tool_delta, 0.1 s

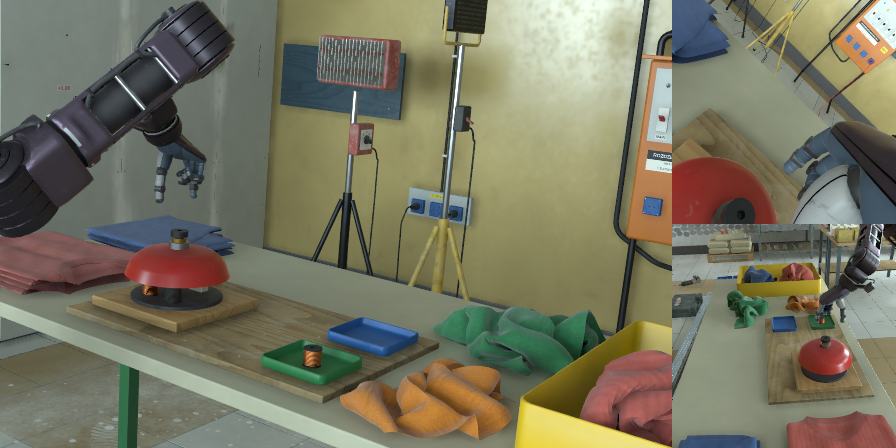R -255 285 1543, 0 100 0, 58 0 81, 47, tips 13 -2 104, 13 79 105, 5 37 63, -8 34 56, -18 33 50. Base. Camera 505, 2 20 98, 100 -7 0

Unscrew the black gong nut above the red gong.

R500504514500500535484t500512500i500488500m500500500r500500500l500500500
